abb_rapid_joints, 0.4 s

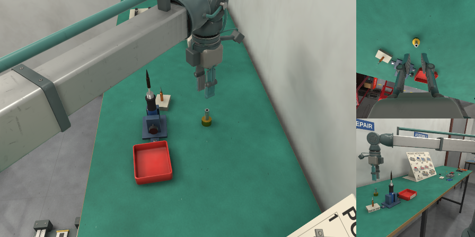R joints 43 90 264 262 0 -90 -161, 767 -678 128, 0 0 -100, -88 -47 0, 26. Torso joints 659. Camera 149 -584 604, 73 -2 -68, -7 -100 -5
MoveAbsJ [43.4,90.4,264.1,262.1,0.0,-90.2,-161.2], vmax, fine, tool0;
g_MoveTo 26.5;
Set_torso [659.2];

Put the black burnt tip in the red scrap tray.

MoveAbsJ [40.6,95.8,245.9,244.1,-0.1,-95.8,-161.7], vmax, fine, tool0;
